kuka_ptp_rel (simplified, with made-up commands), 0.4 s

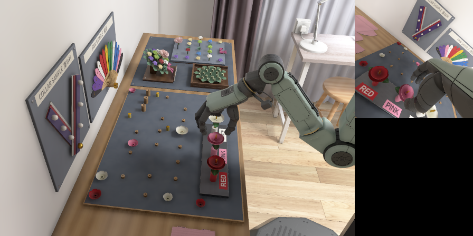R joints -11 -3 140 9 -99 -10, 462 126 141, 3 1 -100, 90 43 3, 56, tips 19 18 149, 31 94 150, 9 94 150, -13 48 79. Torso joints 619. Base. Camera 205 868 809, 37 -68 -63, -86 -50 4

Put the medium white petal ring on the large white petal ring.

PTP_REL {A1 8.91, A2 9.38, A3 -12.13, A4 9.84, A5 -0.37, A6 -11.96}
GRIP(56.5)
